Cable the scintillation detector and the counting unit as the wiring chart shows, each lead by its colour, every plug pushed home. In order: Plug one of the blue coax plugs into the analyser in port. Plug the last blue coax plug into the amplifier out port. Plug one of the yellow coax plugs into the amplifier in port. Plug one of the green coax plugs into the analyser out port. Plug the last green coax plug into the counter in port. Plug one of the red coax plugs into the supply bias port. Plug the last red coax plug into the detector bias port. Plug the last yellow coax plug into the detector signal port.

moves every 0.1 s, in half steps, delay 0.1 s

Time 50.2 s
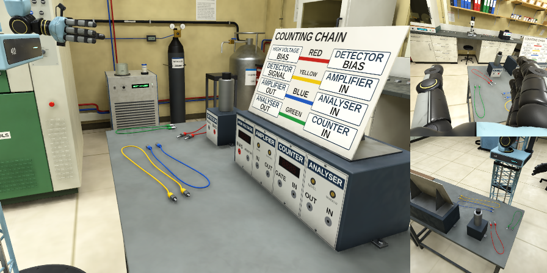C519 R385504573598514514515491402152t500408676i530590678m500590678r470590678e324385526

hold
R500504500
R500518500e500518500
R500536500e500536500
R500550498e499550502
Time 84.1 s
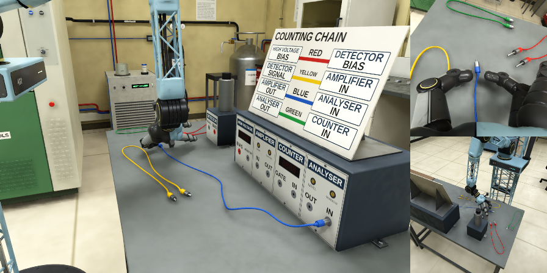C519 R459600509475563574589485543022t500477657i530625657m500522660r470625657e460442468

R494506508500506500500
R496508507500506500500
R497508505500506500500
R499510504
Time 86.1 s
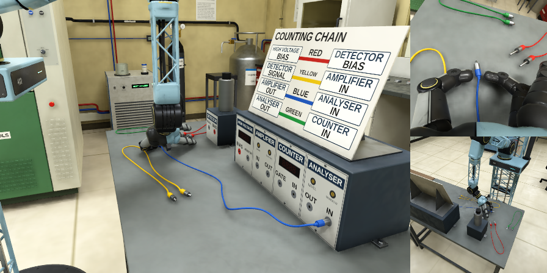C519 R458604512478563575591485539018t500478658i530625657m500519660r470625657e462445468

Rt500504500m500495500
Rt500503500m500495500
Rt500503500m500495500
Rt500504500m500495500
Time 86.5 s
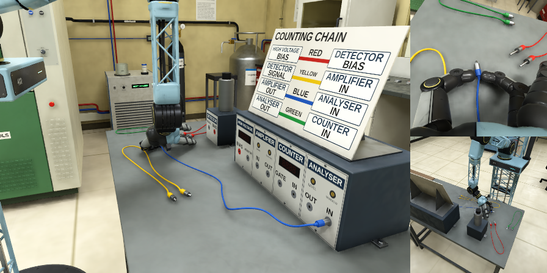C519 R458604512479563575591485539008t500482658i530625657m500513660r470625657e462445468

Rt500500499m500499499
Rt500502498i500496503m500495497r500497503
Rt500503497i500493506m500494496r500493506
R500494500t500503498i500493506m500495497r500493506
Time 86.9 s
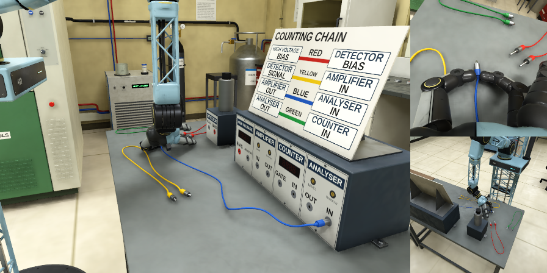C519 R458604512479563575591485539006t500483658i530624658m500512660r470624657e462445468

R500488500i500492506r500492506
R500478500t500504498i500492506m500494497r500492506
R500468500i500492505m500495498r500492506
R500462500i500492505r500492505
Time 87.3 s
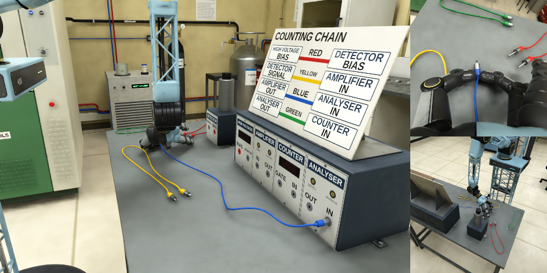C519 R458601512479563575591485539006t500483658i530614665m500512660r470615665e461443468

R500462500i500492505r500492505
R500470500i500492505r500494504
R500480500i500492505r500494504
R500490500
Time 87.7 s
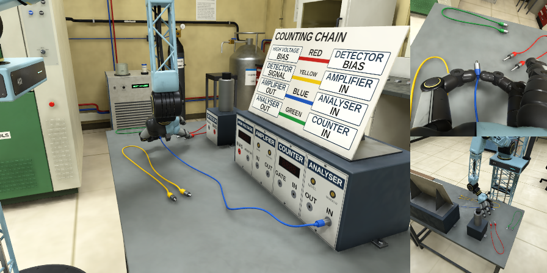C519 R458594512479563575591485539006t500483658i530603672m500512660r470605672e457436468

Ri500496502r500499500
hold
Rr500500499
Rr500497501
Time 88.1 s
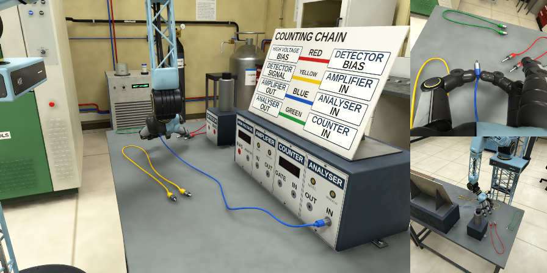C519 R458593512479563575591485539006t500483658i530598675m500512660r470602673e456435468

R510492491r500496502
R524484478
R542480459502508500500
R555482446502516501500
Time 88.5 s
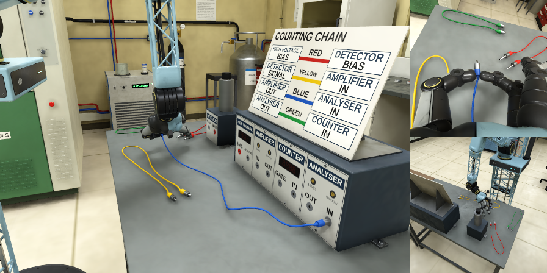C519 R461591509479563575591485539006t500483658i530598675m500512660r470599675e456434467

R563486436502526501500
R561490436500532500500
R552492442500538500500m500494497r500499500
R545494446502538500500t500504498i500499500m500493496r500498501
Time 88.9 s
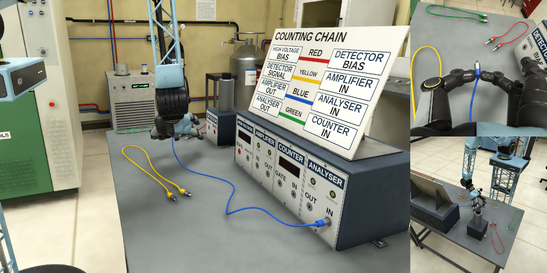C519 R475588495496562578597485517006t500483658i530598675m500512660r470598675e457432456

R541498449502538500500t500505497i500498501m500492495r500498501
R541498449502540500500t500503498i500498501m500495497r500498501
R542498451500540500500t500504498i500499500m500494497r500499500
R539498450500540500500i500499500m500493497r500499500
